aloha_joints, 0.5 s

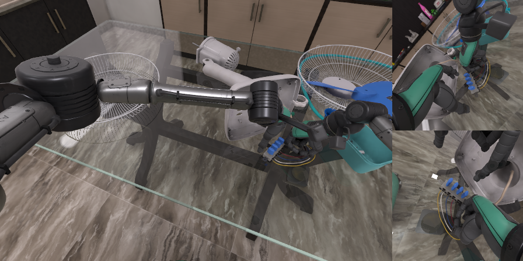R joints 42 39 -41 79 68 -70 -39, 527 -217 0, -13 -14 -98, 50 84 -19, 0, tips 18 36 106, 19 53 108, 7 43 74, -10 40 65, -22 39 59. L joints 83 15 -95 92 44 -60 61, 498 -106 95, 0 0 -100, -87 48 0, 84, tips 15 2 125, 24 -97 126, 6 -97 125, -10 -40 66, -22 -39 60. Torso joints 255. Camera 128 16 543, 62 14 -77, 20 -98 -2
[1.446, 0.266, -1.662, 1.614, 0.775, -1.053, 1.057, 0.88, 0.015, 0.002, 0.125, 0.024, -0.097, 0.126, 0.006, -0.097, 0.125, -0.010, -0.040, 0.066, -0.022, -0.039, 0.060, 0.740, 0.678, -0.715, 1.379, 1.191, -1.220, -0.683, 0.00, 0.018, 0.036, 0.106, 0.019, 0.053, 0.108, 0.007, 0.043, 0.074, -0.010, 0.040, 0.065, -0.022, 0.039, 0.059, 0.255]

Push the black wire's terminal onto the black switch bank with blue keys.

[1.446, 0.267, -1.662, 1.615, 0.775, -1.053, 1.057, 0.87, 0.015, 0.002, 0.124, 0.024, -0.097, 0.126, 0.006, -0.098, 0.125, -0.010, -0.040, 0.066, -0.021, -0.039, 0.060, 0.740, 0.678, -0.715, 1.379, 1.191, -1.220, -0.683, 0.00, 0.019, 0.044, 0.102, 0.020, 0.047, 0.104, 0.007, 0.043, 0.067, -0.010, 0.040, 0.059, -0.021, 0.039, 0.054, 0.255]
